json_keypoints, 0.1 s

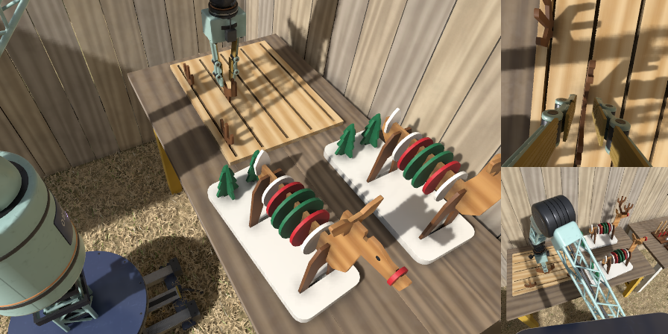R 761 285 109, -1 0 -100, 100 -1 -1, 31. Base. Camera 336 -698 875, 31 57 -76, 89 -46 1
{"arm": {"points": [762.0, 285.5, 229.2, 735.8, 285.5, 109.4, 786.9, 284.8, 109.1]}, "base": [0.0, 0.0, 0.000]}

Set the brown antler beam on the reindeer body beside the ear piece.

{"arm": {"points": [761.2, 285.2, 200.2, 735.8, 285.5, 80.2, 786.9, 284.8, 80.3]}}
